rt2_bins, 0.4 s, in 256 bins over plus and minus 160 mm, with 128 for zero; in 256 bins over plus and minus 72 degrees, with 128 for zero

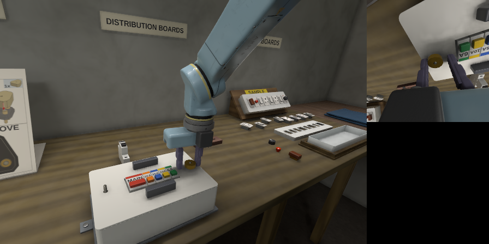R 418 13 89, 0 0 -100, 15 99 0, 36. Camera 106 238 333, 81 -48 -35, -49 -87 6

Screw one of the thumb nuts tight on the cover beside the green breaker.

0 127 126 138 128 128 128 127
